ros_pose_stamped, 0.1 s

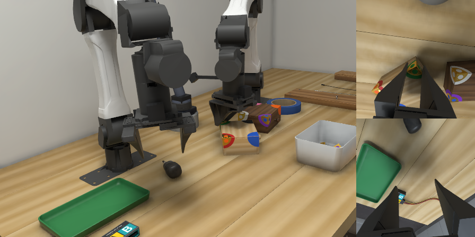R 268 -342 115, 8 -1 -100, 67 74 5, 75. L 159 -11 54, -3 0 -100, 7 100 0, 31. Camera 757 -789 407, -66 67 -33, 73 68 -7
right_pose: {position: {x: 0.2676, y: -0.3419, z: 0.1147}, orientation: {x: 0.359, y: 0.932, z: 0.013, w: 0.041}}
right_gripper: {position: 0.0750}
left_pose: {position: {x: 0.1588, y: -0.0114, z: 0.0545}, orientation: {x: -0.036, y: -0.999, z: 0.001, w: 0.013}}
left_gripper: {position: 0.0305}

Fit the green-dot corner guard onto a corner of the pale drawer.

right_pose: {position: {x: 0.2678, y: -0.3418, z: 0.1150}, orientation: {x: 0.358, y: 0.933, z: 0.012, w: 0.042}}
left_pose: {position: {x: 0.1595, y: -0.0126, z: 0.0544}, orientation: {x: -0.036, y: -0.999, z: 0.004, w: 0.012}}
left_gripper: {position: 0.0335}
